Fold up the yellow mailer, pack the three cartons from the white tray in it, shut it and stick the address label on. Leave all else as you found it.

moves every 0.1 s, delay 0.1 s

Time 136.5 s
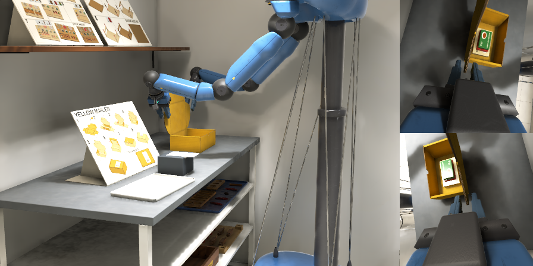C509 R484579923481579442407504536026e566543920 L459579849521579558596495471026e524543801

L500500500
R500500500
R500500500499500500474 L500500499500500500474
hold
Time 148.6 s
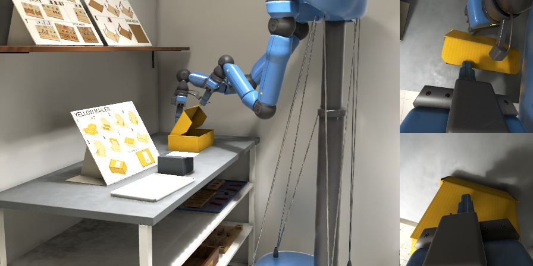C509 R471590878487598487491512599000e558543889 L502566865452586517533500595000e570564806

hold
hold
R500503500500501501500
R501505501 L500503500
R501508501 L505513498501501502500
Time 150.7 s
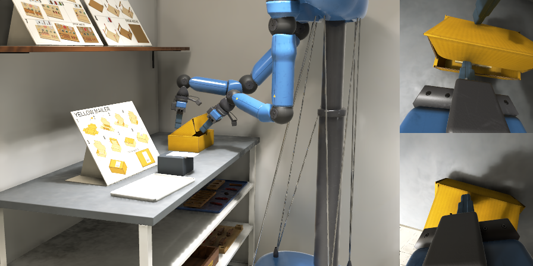C509 R471597878486598488491511599000e559543889 L501598865435572523533500594000e586566788

R501515501504500498500
R500514501
hold
hold
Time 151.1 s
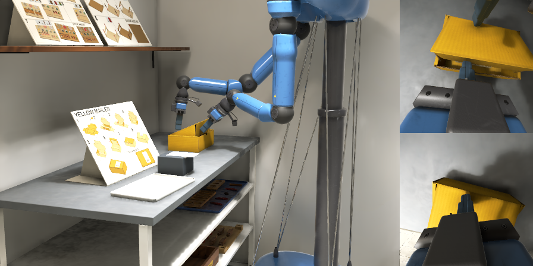C509 R472599878487599493491506599000e558542888 L502598865435572523533500594000e586566788

hold
hold
hold
L502494500
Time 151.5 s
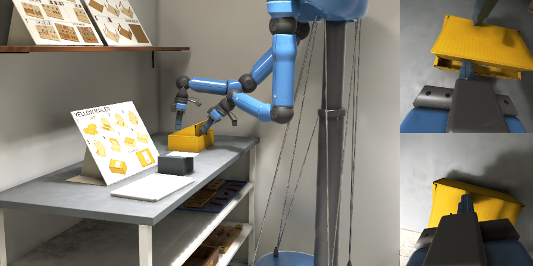C509 R471599878487599493491506599000e558542888 L501598865435572523533500594000e586566788

R500512501501501499500 L507488498
R500513501503502499500 L509486496
R499514502504502499500 L509487497
R498512502504501499500 L505493498
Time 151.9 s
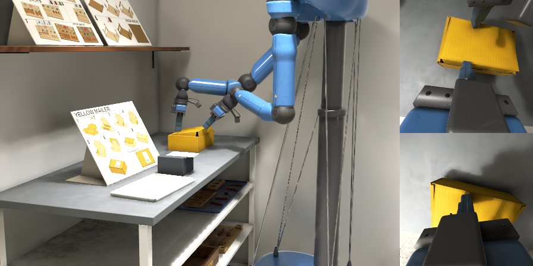C509 R472601878489599495493504600000e558542887 L505593864435572523533500594000e587566786

R499510502504500499500
hold
R499509502
hold
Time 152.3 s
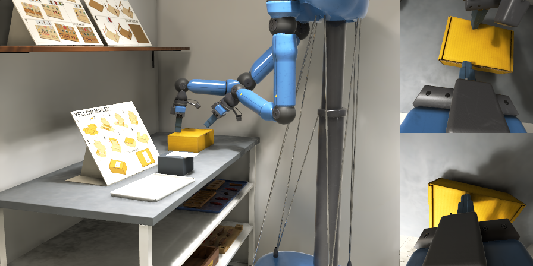C509 R471602878490599500493500600000e556541886 L506592863435572523533500594000e587566785

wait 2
L501500490493506504500
L504500479486512508532
R499509502 L505500473482516511500
L505500469479518513500
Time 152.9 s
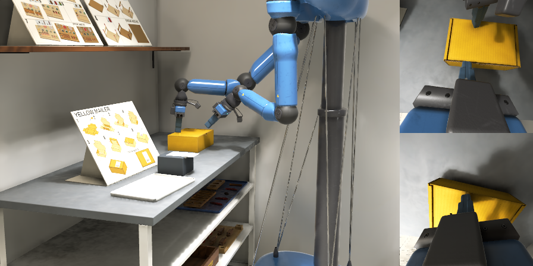C509 R471602878490600499493500600000e556540886 L508592859432570522541512590000e590566781

L506500467478518513500
R499507502500501500500 L506499467477519513500
R500495504500503500500 L506500466477519514500
R503482508500506500500 L506500466477519514500
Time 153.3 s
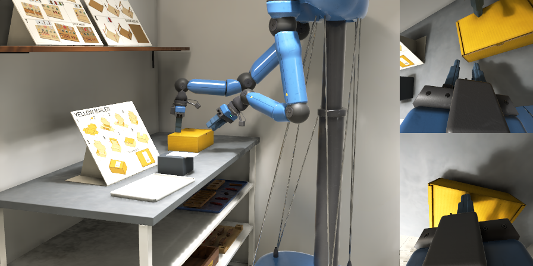C509 R471602878490600499494500600000e556540886 L511591844425563520558549565032e600562767

R510479517500507501500 L507498466477519514500
R519486526500507501520 L509498466477519514500
R525493534500508500500 L510498467477519514500
R526496539500509500500 L509499469479517513500
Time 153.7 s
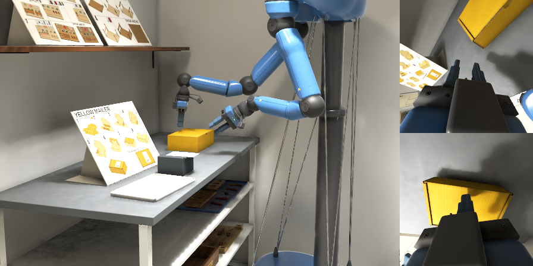C509 R475595885490599500503500600000e561545889 L514591829419554523558578524032e614554755

R523498536500508500500 L506500476484513510500
R520499531501507500500 L503500483488510507500
R519500530501506499500 L502500486490508506500
R522499534500507499500 L501499491494505504500
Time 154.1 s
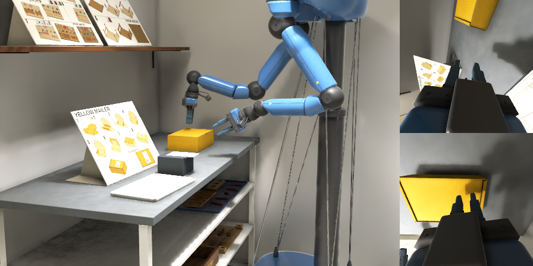C509 R486594901489599502516500599020e571552895 L517590818416547528547588491032e632546759

R525498538500509500500
R527498539500509500500 L500500500500500500500
R526498538500508500500
R521498532500507500500
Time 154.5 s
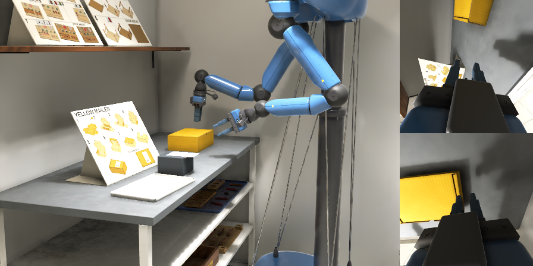C509 R497593917490599503528500596020e579556900 L517590816416546529543589485032e636545763

R515499523501506500500
R508500512
hold
R500499500
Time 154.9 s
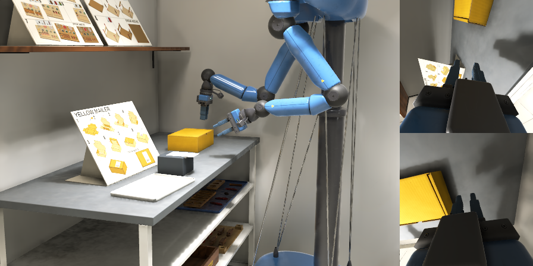C509 R504592927489599504536500593020e583558903 L517590816416546529543589485032e636545763

hold
hold
hold
R500500501 L501499500
hold
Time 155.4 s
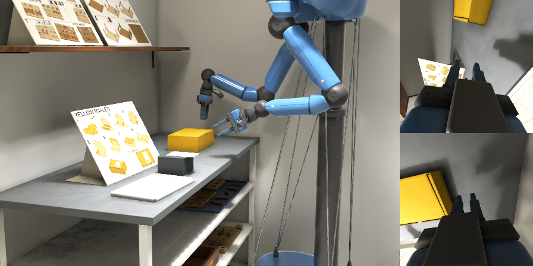C509 R504592928490599504536500593020e583558903 L517590816416546529543589485032e636545763

hold
hold
B500502500
L501500500 B499507500
B497515500
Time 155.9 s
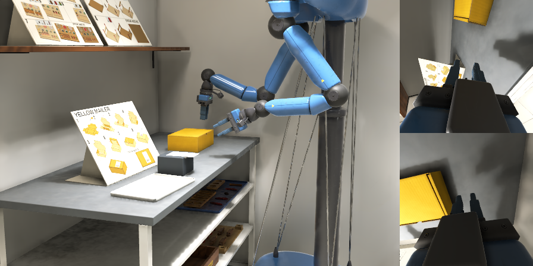C509 R504592927490599504536500593020e583558903 L517590815416546529543589485032e636545763

B496523500
B496530500
B495535500
B493540500
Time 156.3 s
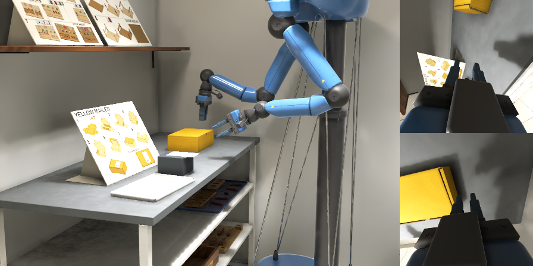C509 R502592916490599504536500593020e581558893 L516590804416546529543589485032e634545753

B493545500
B493548500
B492549500
B491551500
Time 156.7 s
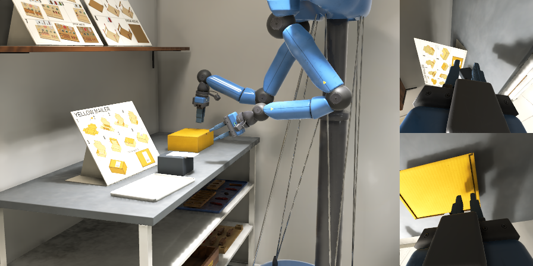C509 R498592896490599504536500593020e578558874 L512590784416546529543589485032e631545734

B492551500
B493549500
B493546500
B493544500
